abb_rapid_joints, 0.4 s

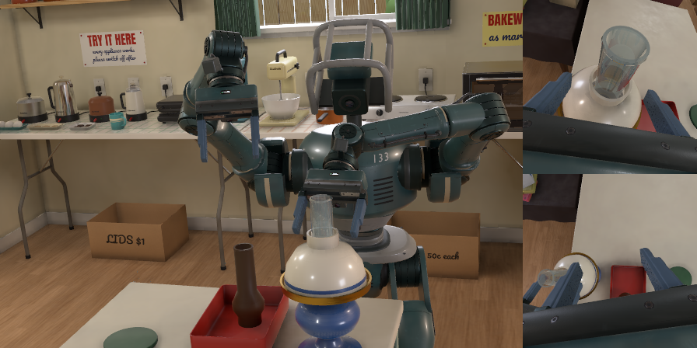R joints 135 24 -101 50 -75 89 -161, 600 -209 406, 57 7 -82, 14 -99 0, 80. L joints 126 12 -104 91 -108 62 -105, 570 -50 248, 80 -20 -57, -24 -97 0, 99. Torso joints 250. Base. Camera 1825 34 725, -95 -15 -28, -13 99 -8
T_ROB_R: MoveAbsJ [135.1,23.9,-100.7,50.3,-74.8,89.4,-160.9], vmax, fine, tool0;
T_ROB_R: g_MoveTo 79.8;
T_ROB_L: MoveAbsJ [126.0,11.8,-104.0,90.9,-107.7,61.9,-104.6], vmax, fine, tool0;
T_ROB_L: g_MoveTo 99.3;
Set_torso [250.5];
Set_base [0.0,0.0,0.0];

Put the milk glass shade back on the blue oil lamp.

T_ROB_L: MoveAbsJ [131.3,23.3,-100.2,104.0,-103.3,64.2,-107.6], vmax, fine, tool0;
T_ROB_L: g_MoveTo 99.7;
Set_base [-0.2,0.1,0.0];
